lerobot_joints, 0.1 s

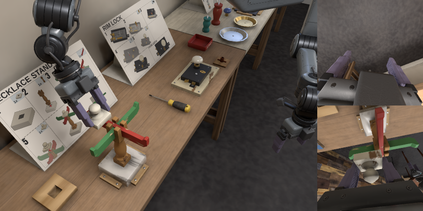R joints 44 122 -81 100 -33 38 47, 246 -644 1049, 38 31 -87, -63 78 0, 57. L joints 8 -6 -39 91 0 -100 39, 390 -37 834, 0 0 -100, 0 -100 0, 94. Torso joints 494. Base. Camera 776 -645 1580, -67 23 -70, 33 95 0
{"right_j1.pos": 44.5, "right_j2.pos": 121.7, "right_j3.pos": -81.3, "right_j4.pos": 100.4, "right_j5.pos": -32.6, "right_j6.pos": 38.3, "right_j7.pos": 47.1, "right_grip.pos": 61, "left_j1.pos": 7.8, "left_j2.pos": -6.2, "left_j3.pos": -38.6, "left_j4.pos": 90.5, "left_j5.pos": 0.5, "left_j6.pos": -100.5, "left_j7.pos": 38.6, "left_grip.pos": 100, "t1.pos": 493.8, "forward.pos": 0.0, "left.pos": 0.0, "turn_left.pos": 0.0}

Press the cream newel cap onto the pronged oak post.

{"right_j1.pos": 46.5, "right_j2.pos": 123.9, "right_j3.pos": -83.0, "right_j4.pos": 108.0, "right_j5.pos": -31.1, "right_j6.pos": 34.1, "right_j7.pos": 49.3, "right_grip.pos": 49, "left_j1.pos": 7.8, "left_j2.pos": -6.2, "left_j3.pos": -38.6, "left_j4.pos": 90.5, "left_j5.pos": 0.5, "left_j6.pos": -100.5, "left_j7.pos": 38.6, "left_grip.pos": 100, "t1.pos": 493.7, "forward.pos": -0.1, "left.pos": 0.1, "turn_left.pos": 0.0}
